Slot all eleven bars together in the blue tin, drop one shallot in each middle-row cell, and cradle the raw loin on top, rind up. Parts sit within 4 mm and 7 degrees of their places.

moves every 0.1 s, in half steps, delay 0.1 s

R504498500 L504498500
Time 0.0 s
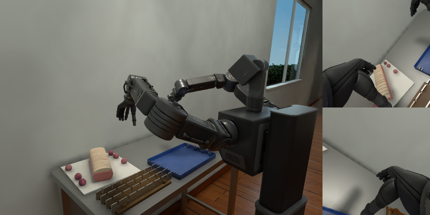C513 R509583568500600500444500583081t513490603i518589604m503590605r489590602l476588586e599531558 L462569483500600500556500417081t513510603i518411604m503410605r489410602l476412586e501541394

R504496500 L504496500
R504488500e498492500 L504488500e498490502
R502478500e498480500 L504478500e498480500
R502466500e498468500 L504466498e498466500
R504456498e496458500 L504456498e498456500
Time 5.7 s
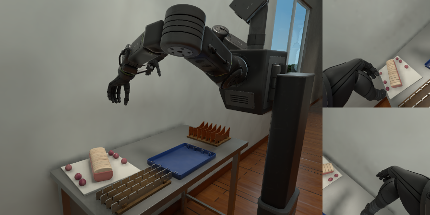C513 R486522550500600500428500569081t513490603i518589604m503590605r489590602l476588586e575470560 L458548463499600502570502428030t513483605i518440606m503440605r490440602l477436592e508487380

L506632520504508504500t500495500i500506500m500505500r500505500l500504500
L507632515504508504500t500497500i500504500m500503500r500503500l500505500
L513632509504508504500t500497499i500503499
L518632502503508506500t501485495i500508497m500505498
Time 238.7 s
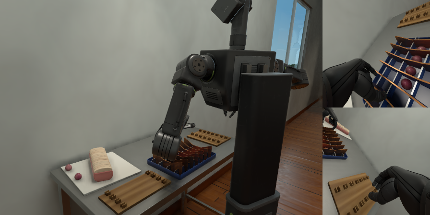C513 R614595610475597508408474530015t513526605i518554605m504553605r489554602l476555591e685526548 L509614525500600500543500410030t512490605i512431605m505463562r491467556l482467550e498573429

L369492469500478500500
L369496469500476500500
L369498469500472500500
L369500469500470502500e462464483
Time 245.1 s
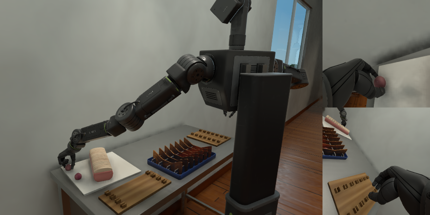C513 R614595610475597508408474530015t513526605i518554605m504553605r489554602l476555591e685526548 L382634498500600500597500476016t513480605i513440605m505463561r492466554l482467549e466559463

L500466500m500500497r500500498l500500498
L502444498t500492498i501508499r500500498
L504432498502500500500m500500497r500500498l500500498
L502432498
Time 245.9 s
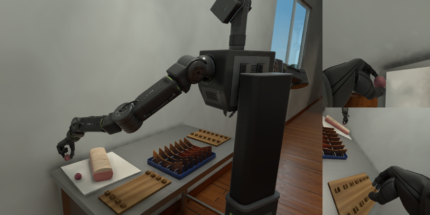C513 R614595610475597508408474530015t513526605i518554605m504553605r489554602l476555591e685526548 L382620498500600500597500477016t512480604i513440606m506463555r492466550l483466545e465557452

L500498500m500499499r500499499l500499499
hold
hold
hold
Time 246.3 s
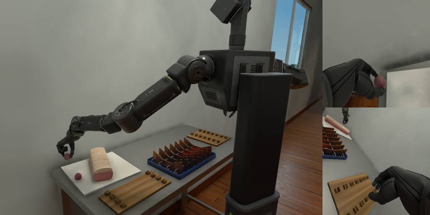C513 R614595610475597508408474530015t513526605i518554605m504553605r489554602l476555591e685526548 L382619498500600500597500477016t512480604i513440606m506462554r492465549l482465544e465557452

L516482501
L536466503500502500500
L573458508500506500500e516492424
L604464513500510500500
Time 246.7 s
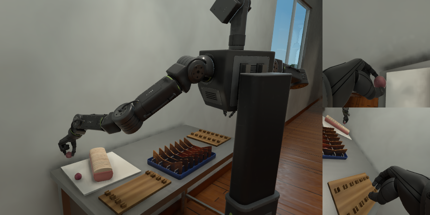C513 R614595610475597508408474530015t513526605i518554605m504553605r489554602l476555591e685526548 L387615499499600500597500476016t512480604i513440606m506462554r492465549l482465544e467556445

L628476519500514500500
L638488520500518498500
L640494522500522498500
L640500522502526498500
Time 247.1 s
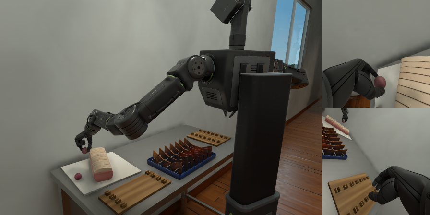C513 R614595610475597508408474530015t513526605i518554605m504553605r489554602l476555591e685526548 L409612503499600500594501467016t512480604i513440606m506462554r492465549l482465544e473557432

L640502522502530498500
L642502520502532498500e534502455
L642500520500536498500e531498459
L642500520500540498500e525494464
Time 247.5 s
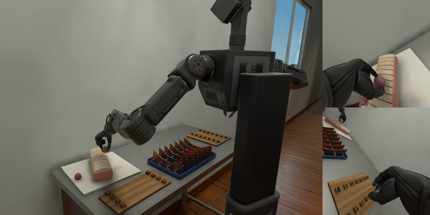C513 R614595610475597508408474530015t513526605i518554605m504553605r489554602l476555591e685526548 L433613507499600500587501450016t512480604i513440606m506462554r492465549l482465544e479558424

L642502522500544498500e523494470
L642504522500546498500e520496474
L640502522500546498500e518500480
L640502520500544498500e517504486
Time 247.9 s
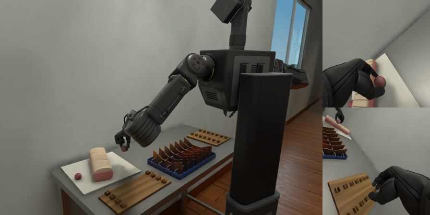C513 R614595610475597508408474530015t513526605i518554605m504553605r489554602l476555591e685526548 L457613511499600500571500430016t512480604i513440606m506462554r492465549l482465544e483557420

L640502520502542498500
L642502520502538498500
L642502520502534498500
L640502522500530498500
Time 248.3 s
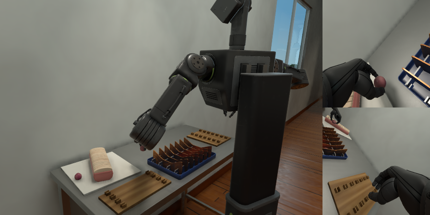C513 R614595610475597508408474530015t513526605i518554605m504553605r489554602l476555591e685526548 L481613514499600500553500415016t512480604i513440606m506462554r492465549l482465544e488561419

L640504522500526498500
L638508522500522500500
L636516520500518498500
L626524519502514498500e570548524
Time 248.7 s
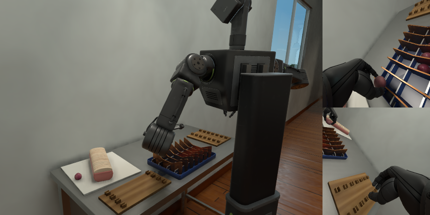C513 R614595610475597508408474530015t513526605i518554605m504553605r489554602l476555591e685526548 L504615518499600500541500409016t512480604i513440606m506462554r492465549l482465544e498570423

L598534514502510498500
L563538509502508500500
L530530501
hold
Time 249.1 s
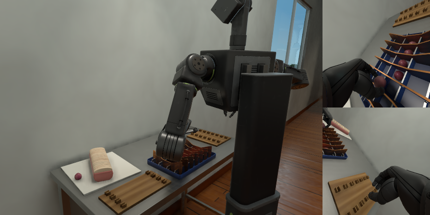C513 R614595610475597508408474530015t513526605i518554605m504553605r489554602l476555591e685526548 L518621521499600500537501407016t512480604i513440606m506462554r492465549l482465544e507575425

L502504498500500498500
L500500498
hold
hold
hold
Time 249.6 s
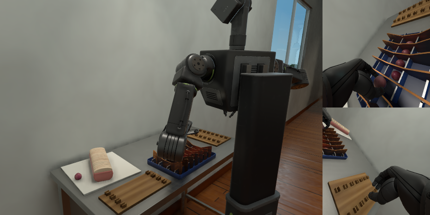C513 R614595610475597508408474530015t513526605i518554605m504553605r489554602l476555591e685526548 L518621521500600500537500407016t512480604i513440606m506462554r492465549l482465544e507575425

L498500496
L496500496
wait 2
L498500498
hold
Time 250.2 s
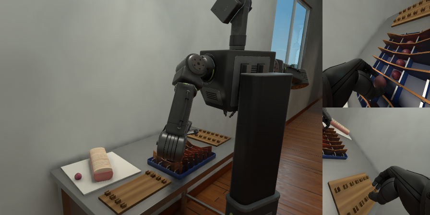C513 R614595610475597508408474530015t513526605i518554605m504553605r489554602l476555591e685526548 L518622520500600500537500407016t512480604i513440606m506462554r492465549l482465544e507574425

hold
Lt502493499i501509498r500499499
hold
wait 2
Lt500491498
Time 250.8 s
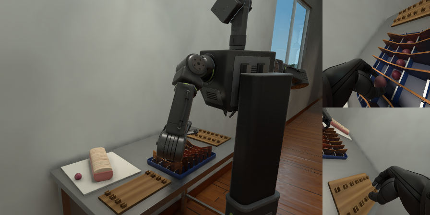C513 R614595610475597508408474530015t513526605i518554605m504553605r489554602l476555591e685526548 L518622520500600500537500407017t514481605i513441605m506462554r492464548l482465544e507575425

L500506498
L500522498
L498536498
L498542498t499492499
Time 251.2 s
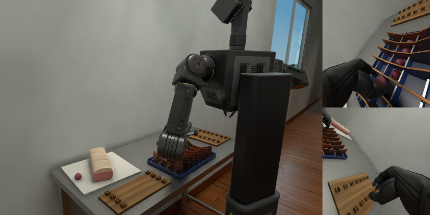C513 R614595610475597508408474530015t513526605i518554605m504553605r489554602l476555591e685526548 L518625520500600500537500407016t514481604i513441605m506462554r492464548l482465544e507575425

L498536498
L500522496
Lt500495499i500504499
Lt501499500i500501500
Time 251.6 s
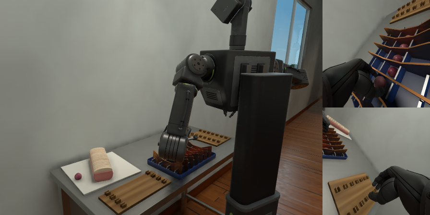C513 R614595610475597508408474530015t513526605i518554605m504553605r489554602l476555591e685526548 L518629520500600500537500407017t512481605i513441605m506462554r492464548l482465544e508575425

Lt501501500i500499500
Lt501502500i501499500
Lt500502500i500498500
Lt500503500i500497500
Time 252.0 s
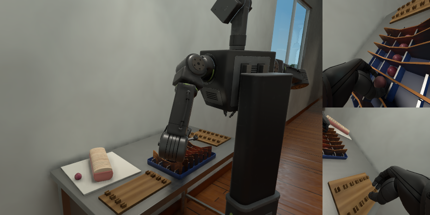C513 R614595610475597508408474530015t513526605i518554605m504553605r489554602l476555591e685526548 L518629520500600500537500407019t513483605i513439605m506462554r492464548l482465544e508575425

Lt500503500m500501502r500500501l500500501
Lm500501504r500502503
Li500499500m500501506r500502506l500502505
Lm500500505
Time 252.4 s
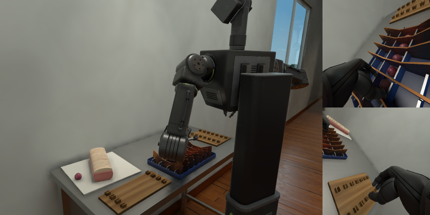C513 R614595610475597508408474530015t513526605i518554605m504553605r489554602l476555591e685526548 L518629520500600500537500407023t513485605i513437605m506464558r492466551l482466545e508575425

Lm500500504l500500503
Lr500500502l500500501
Ll500500502
Lm500500501l500500501
Lr500500501l500500501
hold
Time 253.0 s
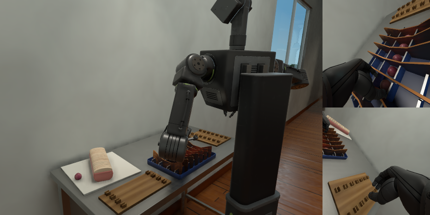C513 R614595610475597508408474530015t513526605i518554605m504553605r489554602l476555591e685526548 L518629520500600500537500407023t513486605i513436605m505464562r492466555l482467550e508575425

L498490498t500504500i500495500
L494470497500498500500
L479446492500496500500
L456426482500492500500
L429424472500488500500
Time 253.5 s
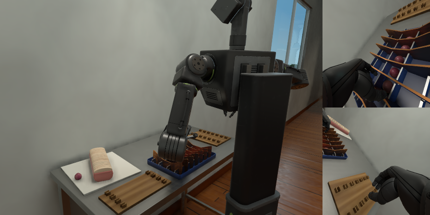C513 R614595610475597508408474530015t513526605i518554605m504553605r489554602l476555591e685526548 L516624520500600500538500407029t513489605i513432605m505464562r492466555l482467550e506573424

L405436464500486500500e433450468
L388456458500482500500e428438462
L380474454500478500500
L375488453500474502500
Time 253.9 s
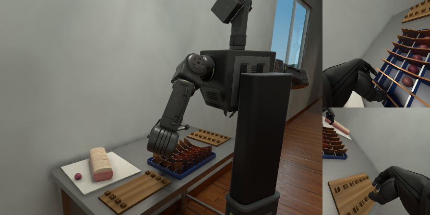C513 R614595610475597508408474530015t513526605i518554605m504553605r489554602l476555591e685526548 L500613514501600500546500411029t513489605i513432605m505464562r492466555l482467550e494564418

L375496453500470502500
L373498453500466502500
L373500453498460500500
L373500453498458500500e491474485
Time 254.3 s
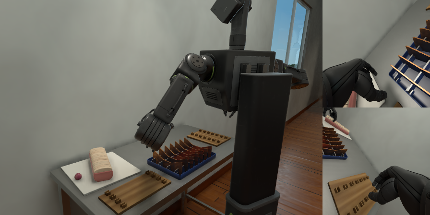C513 R614595610475597508408474530015t513526605i518554605m504553605r489554602l476555591e685526548 L479612506501600501561500421029t513489605i513432605m505464562r492466555l482467550e490555412

L373502451498454502500e493482491
L373500451500454502500
L373502451500454502500
L373500451500458502500
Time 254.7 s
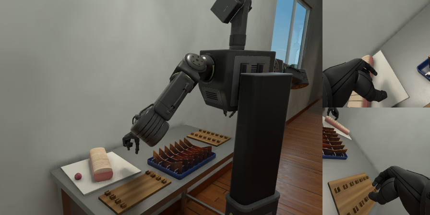C513 R614595610475597508408474530015t513526605i518554605m504553605r489554602l476555591e685526548 L457612499501600500579500439029t513489605i513432605m505464562r492466555l482467550e488552411

L373502451498460502500
L375502451498464502500e477496512
L375502451498468502500e471492517
L373502451500472502500e466488519
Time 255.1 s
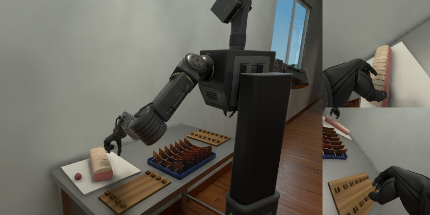C513 R614595610475597508408474530015t513526605i518554605m504553605r489554602l476555591e685526548 L436612491500600500591500458029t513489605i513431605m505464562r492466555l482467550e485551413

L373504451500474500500
L377512452500478500500
L382520454498482502500
L398530459498488502500
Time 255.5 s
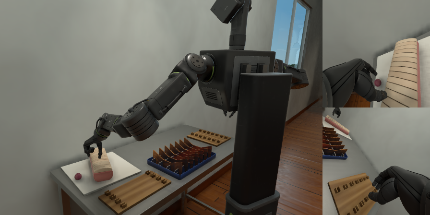C513 R614595610475597508408474530015t513526605i518554605m504553605r489554602l476555591e685526548 L414613483501600500596499472029t513489605i513431605m505464562r492466555l482467550e478549417

L427538468498492502500
L458536480
L483524487
hold
